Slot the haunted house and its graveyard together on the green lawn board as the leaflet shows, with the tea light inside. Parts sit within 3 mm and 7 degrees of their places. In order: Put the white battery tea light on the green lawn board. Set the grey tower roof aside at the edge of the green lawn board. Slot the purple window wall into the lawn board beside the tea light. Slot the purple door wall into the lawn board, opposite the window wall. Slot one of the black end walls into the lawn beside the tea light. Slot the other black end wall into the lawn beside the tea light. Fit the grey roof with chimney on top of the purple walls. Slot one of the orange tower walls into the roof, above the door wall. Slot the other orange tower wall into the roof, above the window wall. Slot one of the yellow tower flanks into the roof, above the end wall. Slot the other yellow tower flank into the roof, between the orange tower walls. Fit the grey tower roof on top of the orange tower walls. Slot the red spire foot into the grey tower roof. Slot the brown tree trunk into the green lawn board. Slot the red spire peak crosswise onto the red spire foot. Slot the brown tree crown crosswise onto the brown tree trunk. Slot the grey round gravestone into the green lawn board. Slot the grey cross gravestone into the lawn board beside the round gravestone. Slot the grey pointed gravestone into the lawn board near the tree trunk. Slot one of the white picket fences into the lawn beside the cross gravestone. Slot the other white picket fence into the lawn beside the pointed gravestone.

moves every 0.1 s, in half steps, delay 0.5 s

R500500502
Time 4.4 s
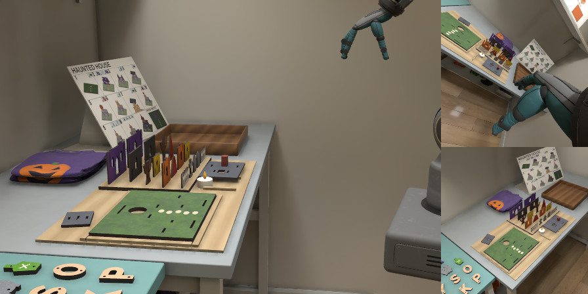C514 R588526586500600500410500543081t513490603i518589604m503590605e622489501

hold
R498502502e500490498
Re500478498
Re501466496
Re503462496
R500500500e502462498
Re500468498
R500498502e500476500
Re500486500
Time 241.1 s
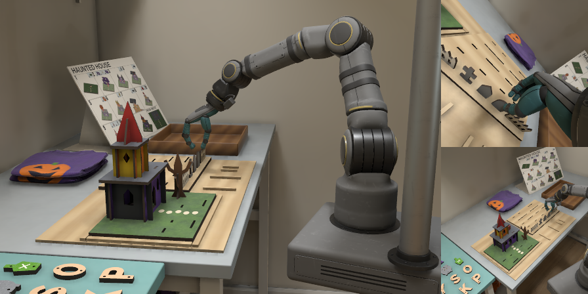C514 R485586608500600500401500516016t513525605i517553606m504553605e573517565

R498502500 B499499500
R494500499 B498498500
R490500498 B497497500
R487500495 B496495500
R483500495 B495494500
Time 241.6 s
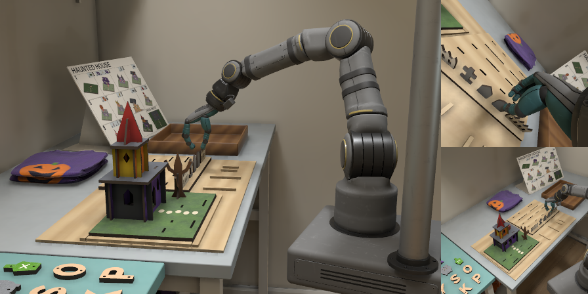C514 R485586608500600500401500516016t513525605i517553606m504553605e573518565

R481500494 B493493500
R475500491 B492492501
R475500491 B491491501
R471500490 B491490500
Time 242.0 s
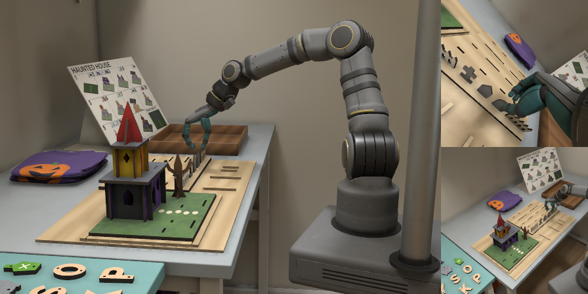C514 R485586608500600500401500516016t513525605i517553606m504553605e574518565

R470500488 B490490500
R467500490 B489489501
R466498487 B489489501
R465500489 B489488500
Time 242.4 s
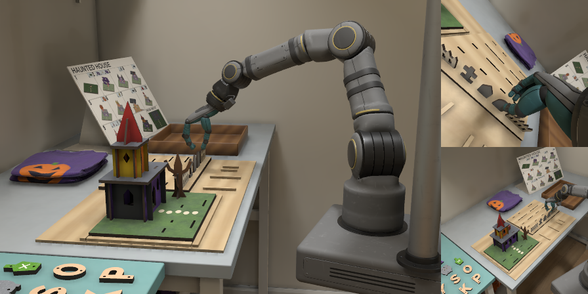C514 R485587608500600500401500516016t513525605i517553606m504553605e575519567

R464500487 B489488500
R463500489 B488488500
R464500487 B488488501
R466498487 B489489501
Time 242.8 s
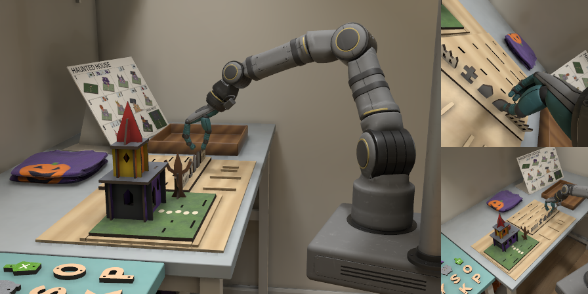C514 R485587608500600500401500516016t513525605i517553606m504553605e577520570

R467500490 B490489500
R467500490 B490490500
R471500492 B491490500
R474498489 B492491500
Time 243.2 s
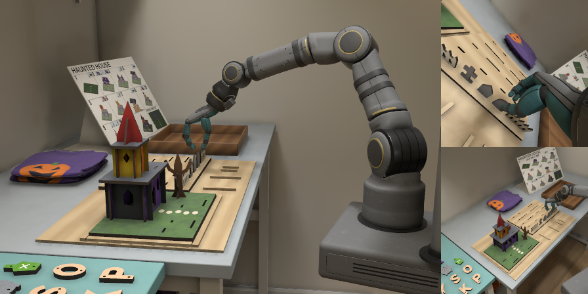C514 R485587608500600500401500516016t513525605i517553606m504553605e579521573

R477500491 B493492501
R481500492 B493494501
R483500495 B494495500
R487500495 B496496500
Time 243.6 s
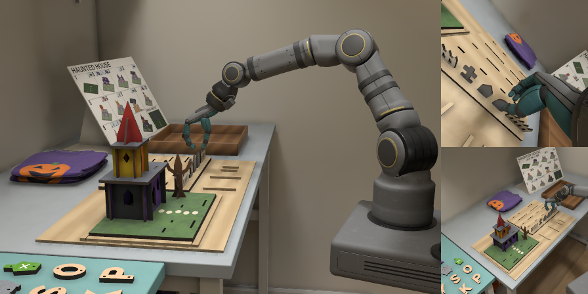C514 R485587608500600500401500516016t513525605i517553606m504553605e581523576

R490500498 B498497500
B499498500
hold
hold
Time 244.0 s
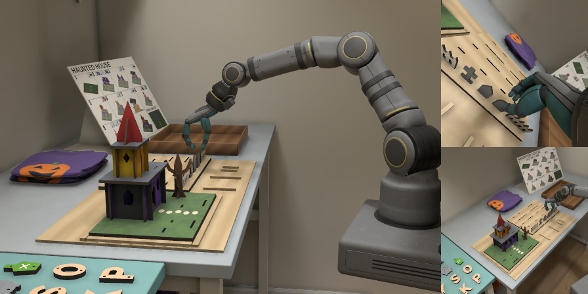C514 R485587608500600500401500516016t513525605i517553606m504553605e582525577

R500514500
R498528502
R498536502
R500532502
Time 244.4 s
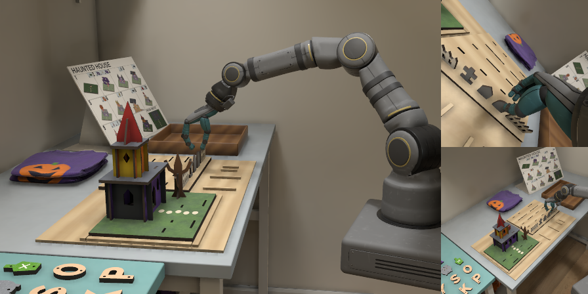C514 R484587608500600500401500516016t513525605i517553606m504553605e582525578

R502522500
hold
R500502500
Rt500504500i500496500m499497500
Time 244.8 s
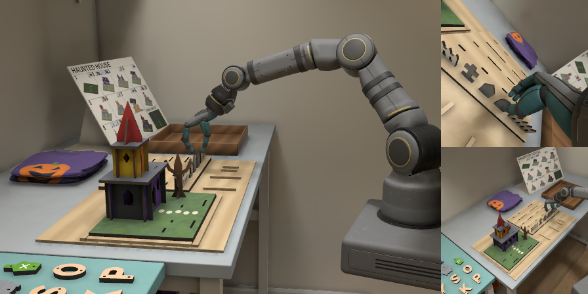C514 R484590608500600500401500516016t513525605i517553606m504553605e582526579

Rt500506500i500494500m499495500
Ri500494500
Rt500506500i500493500m500495500
Rt500505500i500493500m500495500
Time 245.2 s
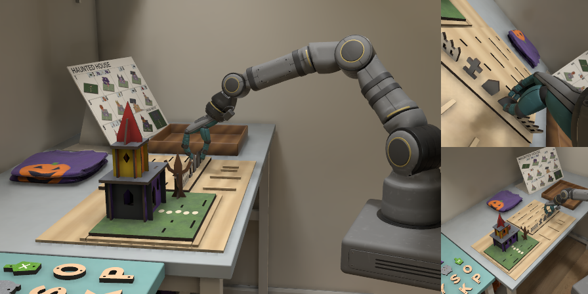C514 R484594608500600500401500516016t513525605i517553606m504553605e581527579

Rt500505500m500495500
Rt500500499i500497499m500495500
Rt500506498i500495498m501499499
Rt501510496i500495498
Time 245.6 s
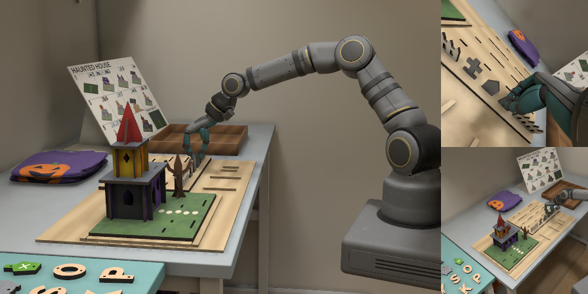C514 R484593608500600500401500516006t513530605i517548606m503549605e581527579

R500490500i500497499
R500478500t501509497m500500499
R500470500
R500472500
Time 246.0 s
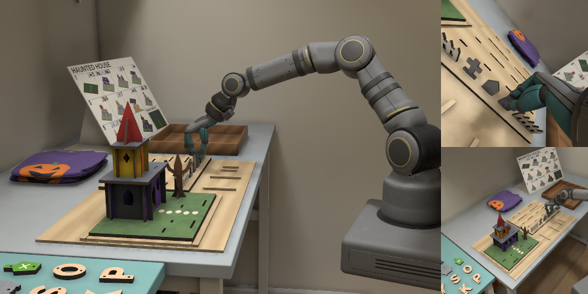C514 R484593608500600500401500516001t513530605i518543606m503544606e581527579

R500480502
hold
hold
hold
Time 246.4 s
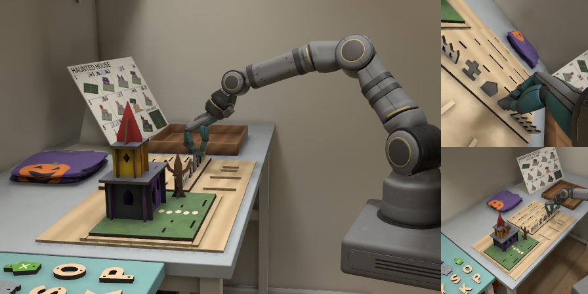C514 R484591608500600500401500516000t513531605i518543606m504546605e581526579

R500484500
R500466498
R500438492
R500420482
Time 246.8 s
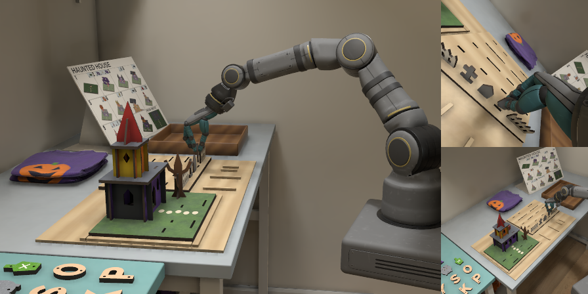C514 R484588608500600500401500516001t513531605i518543606m504546605e582526578

R498408459
R494410436500502502500
R491426411499504504500
R490448394501504506500
R490468382500504508500
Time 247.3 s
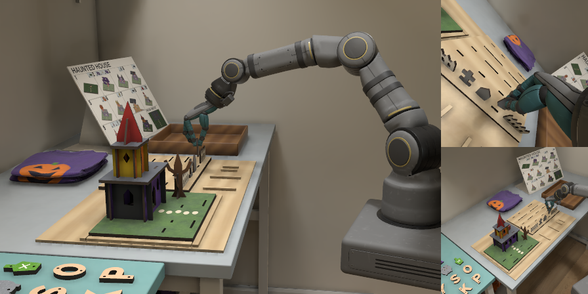C514 R484582607500600500401500516001t513531605i518543606m504546605e582525577

R489480378500504508500
R489488378499504506500
R489488378499504506500
R489488378498506508500
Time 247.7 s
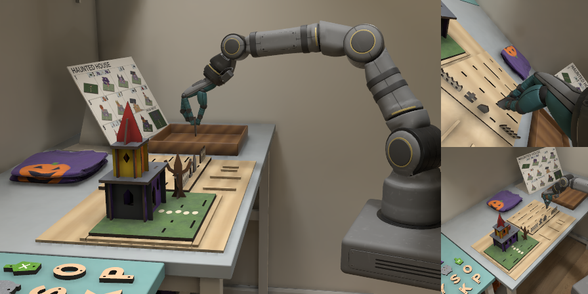C514 R483567597499600500401499517001t513531605i518543606m504546605e584519570

R489486376500506508500
R489488378500504508500
R489488378501504506500
R489488378498504508500t502509498m500498499
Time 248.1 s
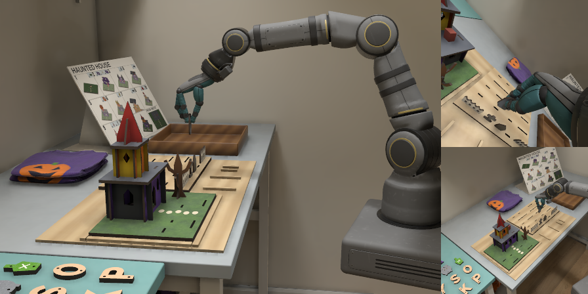C514 R481562574494600501402494519001t513531605i518543606m504546605e587514559

R489486378498506508500
R489488378498506508500
R489488378500506508500
R489488378500504508500
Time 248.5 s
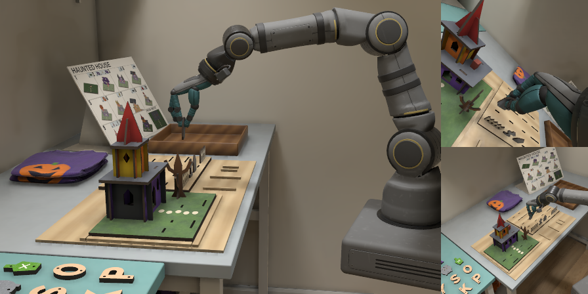C514 R479560551489599501403489523001t513531605i518543606m504546605e588512551

R489492378500504508500e451524470
R488506382500504508500e448528465
R489528388498504508500
R492562413
